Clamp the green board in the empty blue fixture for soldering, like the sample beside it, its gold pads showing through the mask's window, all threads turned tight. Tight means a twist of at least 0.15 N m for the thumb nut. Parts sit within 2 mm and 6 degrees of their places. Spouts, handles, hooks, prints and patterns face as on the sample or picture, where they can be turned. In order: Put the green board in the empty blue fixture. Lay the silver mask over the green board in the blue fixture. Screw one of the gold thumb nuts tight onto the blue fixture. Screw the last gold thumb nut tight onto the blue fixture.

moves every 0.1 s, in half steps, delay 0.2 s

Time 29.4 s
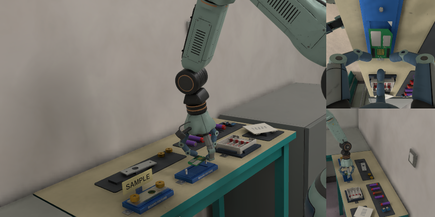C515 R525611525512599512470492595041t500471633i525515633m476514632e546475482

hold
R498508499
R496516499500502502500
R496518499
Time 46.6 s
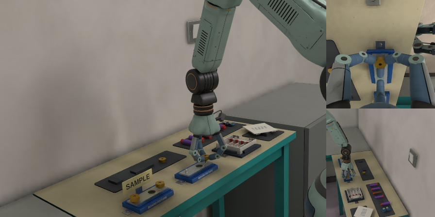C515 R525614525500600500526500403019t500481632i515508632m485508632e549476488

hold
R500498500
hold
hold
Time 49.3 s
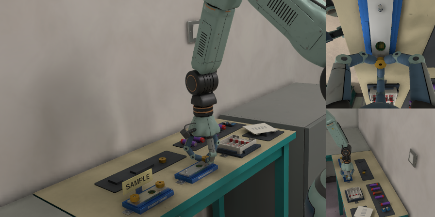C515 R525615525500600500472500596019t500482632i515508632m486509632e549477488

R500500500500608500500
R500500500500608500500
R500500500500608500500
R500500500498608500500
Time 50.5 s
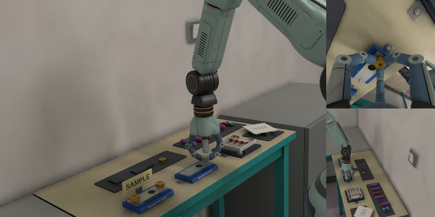C515 R525615525500600500579500439019t500481632i515508632m485508632e549477488

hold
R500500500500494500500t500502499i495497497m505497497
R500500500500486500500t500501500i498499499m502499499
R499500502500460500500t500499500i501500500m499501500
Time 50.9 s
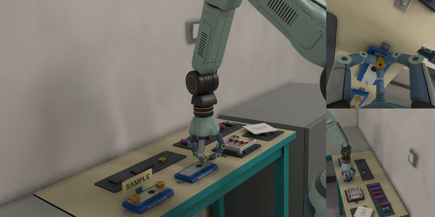C515 R525615525500600500567500426019t500481632i515508632m485508632e549477488

R499502502500432500500t500497500i503501500m497502500
R500502500500412500500t500496500i503501500
R500500500500398500500t500498500
R500500500502394500500
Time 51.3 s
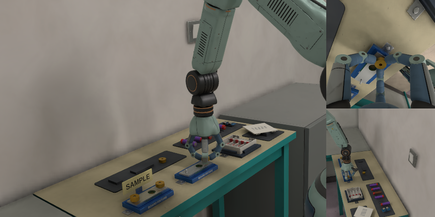C515 R525615525500600500586500448022t500480632i516509632m483508632e549477488

R500500500502394500500i502501500m499501500
R500500500500394498500
R500500500500392498500m499501500
R500500500500392500500m499501500
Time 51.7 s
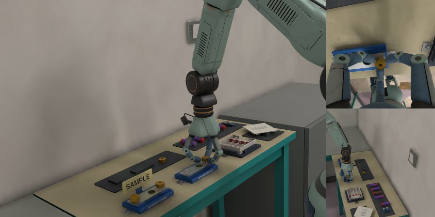C515 R525615525500600500597500524026t500478632i518510632m482510632e549477488

R500500500500394500500
R500500500500394500500
R500500500500392500500
R500500500502392500500
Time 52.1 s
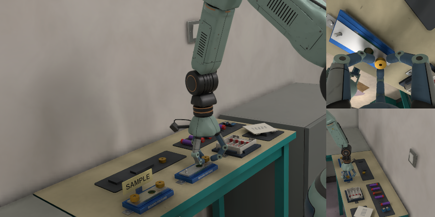C515 R525615525500600500548500587028t500478632i519511632m480511632e549477488

R500500500502394500500
R500500500500394500500
R500500500500392500500
R500500500500392500500
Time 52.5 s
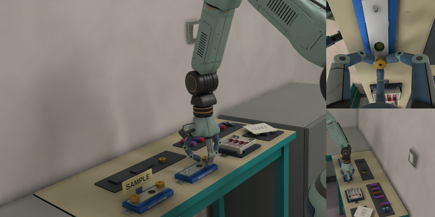C515 R525615525500600501469500595028t500478632i519511632m480511632e549477488

R500500500500392500500
R500500500502394500500
R500500500502394500500
R500500500500394498500
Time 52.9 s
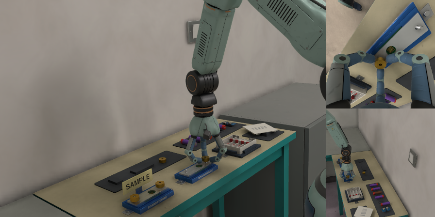C515 R525615525500600500409500542028t500478632i520511632m480511632e549477488

R500500500500394498500
R500500500502392500500
R500500500502392500500
R500500500500392500500
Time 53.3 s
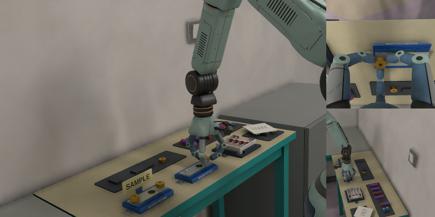C515 R525615525500600500407500463028t500478632i520511632m480511632e549477488

R500500500500392500500
R500500500502392500500
R500500500502396500500
R500500500500412500500
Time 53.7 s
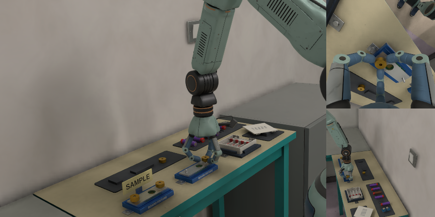C515 R525615525500600500463500407028t500478632i520511632m480511632e549477488

R502500500500432500500
R502500500500460500500
R500500500
hold
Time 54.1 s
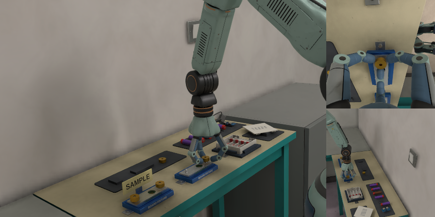C515 R525615525500600500530500405028t500478632i520511632m480511632e549477488

hold
R500500500500506500500t500505500i496498500m504498500
R500500500500516500500
R500500500500540500500i496498500m504498500
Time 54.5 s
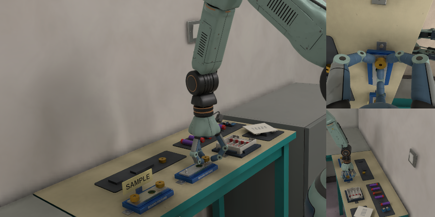C515 R525615525500600500535500406028t500478632i520511632m480511632e549477488

R500500500500568500500t500499500i499500500m501500500
R500500500500588500500t500500499i497499498m502498498
R500500500500600500500t500503497i495497496m505497496
R500500500498606500500t500505497i494497496m506496496
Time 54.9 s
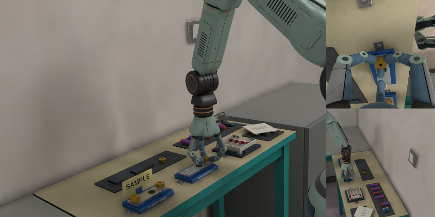C515 R525615525500600500505500400021t500482633i516509633m483510633e549477488

R500500500498608500500
R500500500500608500500i494497497
R500500500500606500500
R500498500500608500500
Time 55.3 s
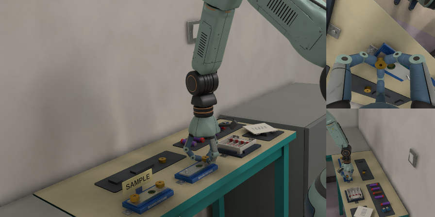C515 R525615525500600500432500426019t500482631i516508632m485509631e549477489

R500500500498608500500t500504498m505496497
R500500500499608502500
R500500500500606500500
R500500500500606500500
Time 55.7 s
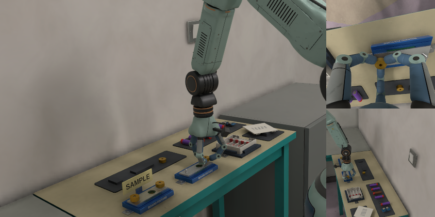C515 R525616525500600500400500499019t500482631i515508632m485509631e549477489

R500500500500608500500
R500500500498608500500
R500500500499606502500
R500500500500608502500
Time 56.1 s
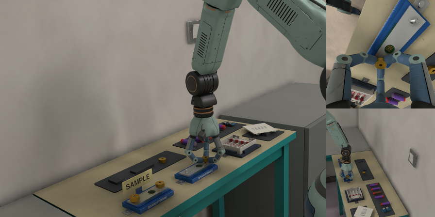C515 R525616525500600500431500572019t500482631i516508632m485509631e549477488

R500500500500608500500
R500500500498606500500i493498496m504496497
R500500500498606500500
R500500500500606500500
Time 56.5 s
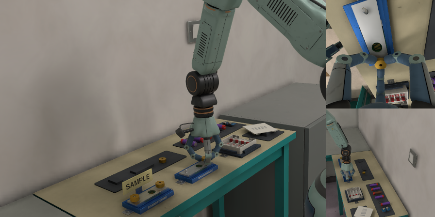C515 R525616525500600500495500600019t500482631i516508632m485509631e549477488

R500500500500606500500
R500500500500606500500
R500500500500606500500
R500500500498606500500
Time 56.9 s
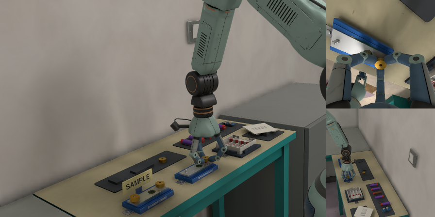C515 R525616525500600500569500572019t500482631i515508632m485508631e549477489

R500500500499608502500
R500500500500606500500
R500498500500606500500
R500500500500590500500
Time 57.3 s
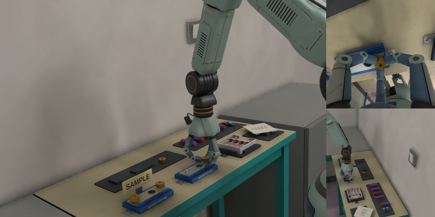C515 R525616525500600500599500489019t500482631i515508632m485508631e549477489

R500500500500568500500
R500498500500540500500
Ri495498497m503496498
Rt500503499i496498498m502497499
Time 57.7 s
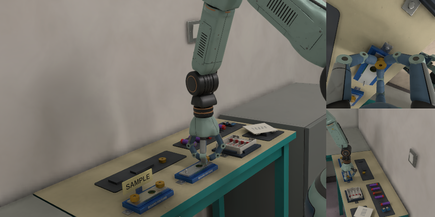C515 R525616525500600500571500429019t500482632i515508632m485508631e549477489

hold
Rt500502499i497499499m502498499
R500500500500496500500t500501499i499499499m501499499
R500500500500486500500t500499500i501500500m499500500
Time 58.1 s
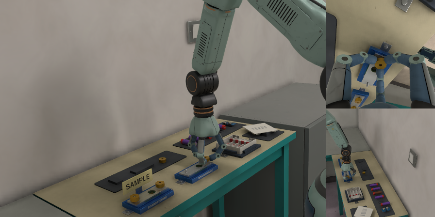C515 R525616525500600500566500425019t500482632i515508632m484508632e549477489

R500500500500460500500t500497500i503501500m497502500
R500500500500434500500
R500500500500412500500i502501499
R500500500502400500500t500499500i501501500
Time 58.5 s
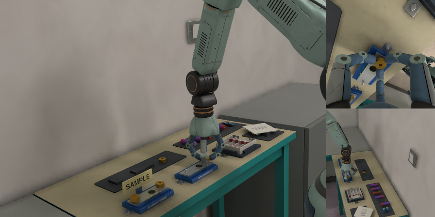C515 R525615525500600500581500442023t500480632i517509632m482509632e549477489

R500500500502394500500t500499500i501501500
R500500498500392500500m500501500
R500500500500392500500i501501500
R500500500502392500500i501501501
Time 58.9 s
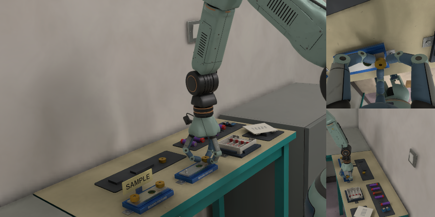C515 R525615525500600500599500513027t500479632i518510632m481510632e549477488

R500500500502394500500t500499501
R500500500500392500500
R500500500500394500500
R500500500502394500500
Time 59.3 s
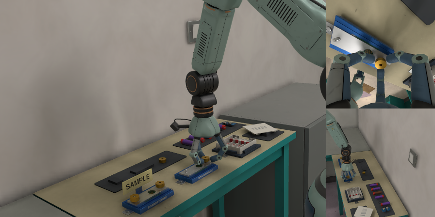C515 R525615525500600500557500582028t500478633i519511633m481511632e549477488

R500500500502392500500
R500500500500392498500
R500500500500392498500
R500500500500394500500
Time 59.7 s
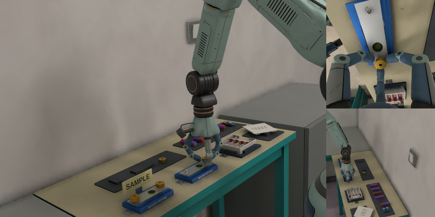C515 R525615525500600500479500598028t500478633i519511633m481511632e549477488

R500500500500392500500
R500500500502392500500
R500500500502394500500
R500500500500394500500
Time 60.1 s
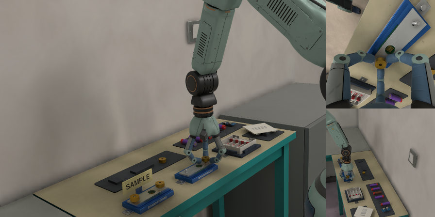C515 R525615525500600500420500560028t500478633i519511633m481511632e549477489

R500500500500394500500
R500500500502394500500
R500500500502392500500
R500500500500392500500
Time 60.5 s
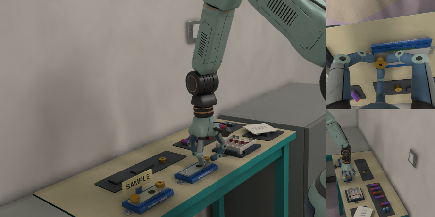C515 R525615525500600500404500474028t500478633i519511633m481511632e549477489

R500500500500392500500
R500500500502392500500
R500500500502394500500
R500500500502398500500
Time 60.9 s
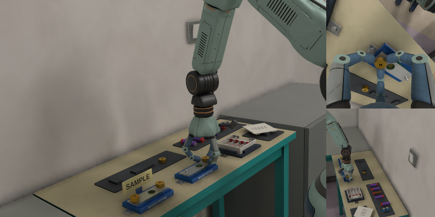C515 R525615525499600500445499416028t500478633i519511633m481511632e549477489

R500500500502412500500
R500500500500432500500
R500500500500462500500
R500500500500486500500
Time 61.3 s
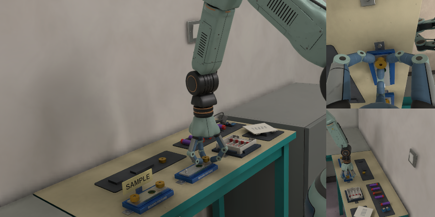C515 R525615525500600500523500403028t500478633i519511633m481511632e549477488

hold
hold
R500500500500506500500t500505500i495498500m504498501
R502500500500516500500
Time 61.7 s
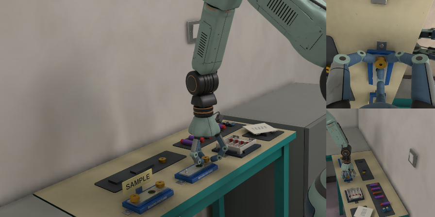C515 R525615525499600500535500406028t500478633i519511633m481511632e549477488

R502500500500542500500t500505500i495497500
R500500500500568500500t500500499i499499499m501499499
R500502500500588500500t500502498i497498497m504497497
R500502500498600500500t500504497i494497495m506496495
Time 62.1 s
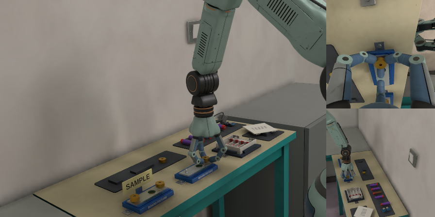C515 R525615525499600500519500402021t500482633i516509633m484510633e549477488

R500500500498604500500t500504497m506495495
R500500502498606500500
R500498500500608500500
R500498500500608500500
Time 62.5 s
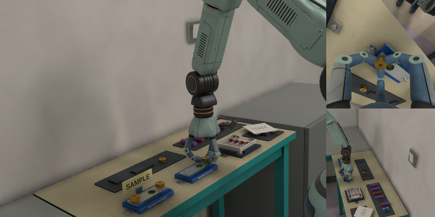C515 R525616525500600500441500420019t500482632i515508632m485509632e549477489

R502498500498606500500
R502498500498608500500m505496497
R500498500500606500500
R500498500500606500500
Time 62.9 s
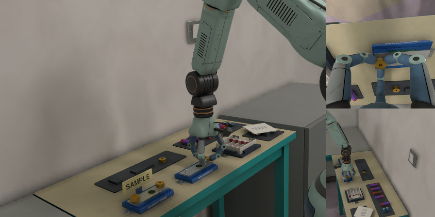C515 R525616525500600500401500489019t500482631i515509632m485509632e549477489

R502498500499606502500
R502500500499608502500
R500498500500608500500
R500498500500608500500
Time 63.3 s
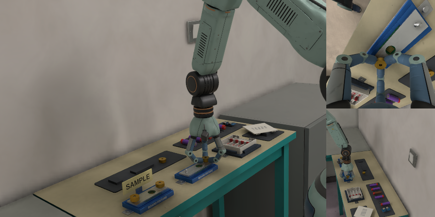C515 R525616525499600500423500564019t500482631i515509632m485509632e549477489

R500498500498608500500
R500498500498608500500m505496496
R500500500500606500500
R500500500500606500500
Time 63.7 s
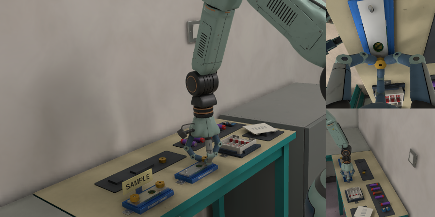C515 R525616525500600500485500599019t500482631i515508632m485509632e549477489

R500498500500608500500
R500498500500606500500
R500498500500606502500
R500498500500606502500
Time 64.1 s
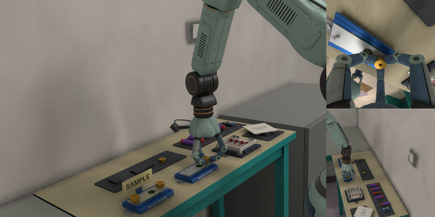C515 R525616525500600500562500578019t500482632i515508632m485509632e549477489

R500498500498606500500
R500498500498608500500
R500498500500608500500
R500498500500604500500
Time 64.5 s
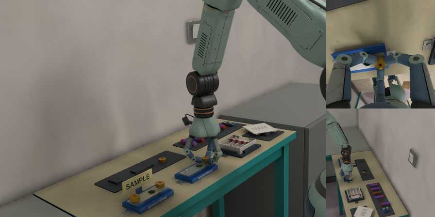C515 R525616525500600500600500498019t500482632i515508632m485509632e549477489

R500498500500590500500
R500498500500570500500
R500498500500538500500
R500498500500512500500
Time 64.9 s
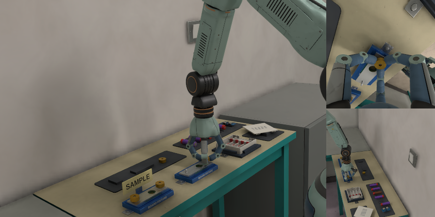C515 R525616525500600500578500437019t500482632i515508632m485509632e549477489

hold
Rt500503499i496498498m504496497
Rt500502499i497499498m503497498
hold
hold
R500498502
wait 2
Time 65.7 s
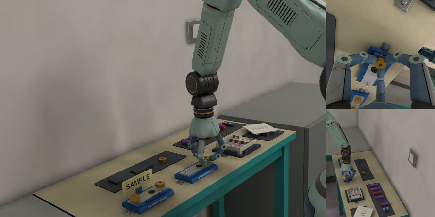C515 R525616525500600500566500425020t500482632i515509632m484509632e549477489

R500498500500496500500t500502499
R500498500500488500500t500501499i499499499m501499499
R500498500500462500500t500499500i501501500m499501500
R500498500500432500500t500497500i503502500m497502500
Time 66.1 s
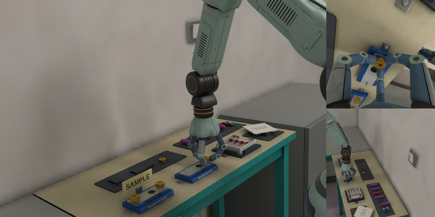C515 R525616525500600500568500427020t500482632i515509632m484509632e549477489

R500498500500412500500t500497500
R500500500500400500500
R500500500500394500500i502500500
R500500500502392500500t500499500
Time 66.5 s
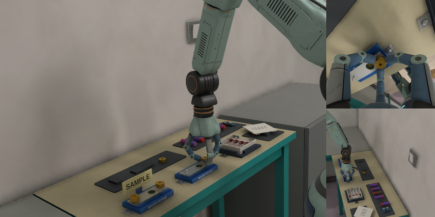C515 R525615525500600500596500473026t500479632i517511632m481510632e549477489

R500500500502394500500
R500500500500392500500i501500501
R500500500500392500500
R500500500502392500500t500500501
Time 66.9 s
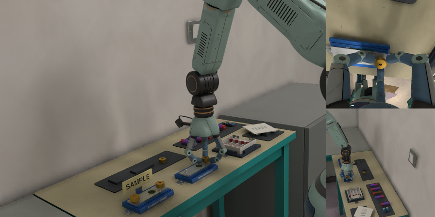C515 R525616525500600500586500552028t500478632i519511632m481511632e549477488

R500500500502392500500
R500500500500392498500
R500500500500392498500
R500500500500394500500
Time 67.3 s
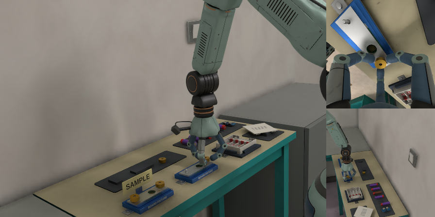C515 R525616525500600500520500598028t500478633i520511633m481511632e549477488

R500500500500392500500
R500500500502392500500
R500500500502394500500
R500500500500394500500
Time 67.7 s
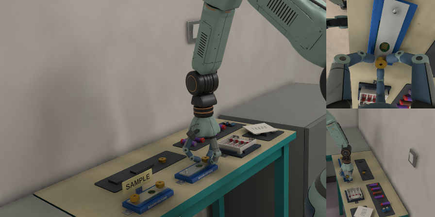C515 R525616525500600500442500582028t500478633i520511633m481511632e549477489

R500500500500394500500
R500500500500392500500
R500500500502394500500
R500500500502394500500
